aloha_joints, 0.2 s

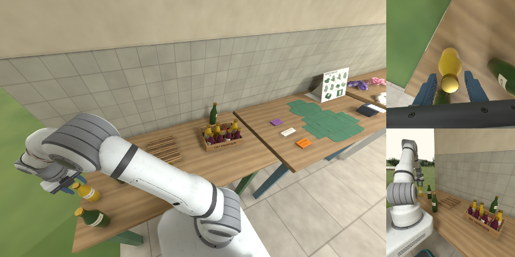R joints -56 45 80 0 55 20, 418 524 156, 0 0 -100, 59 -81 0, 46. Torso joints 536. Base. Camera -1 119 769, 65 -27 -71, -39 -92 0
[-0.972, 0.785, 1.400, -0.002, 0.955, 0.343, 0.42, 0.536, 0.000, 0.000, 0.000]

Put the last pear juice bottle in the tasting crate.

[-0.972, 0.785, 1.398, -0.002, 0.957, 0.343, 0.06, 0.536, 0.000, 0.000, 0.000]
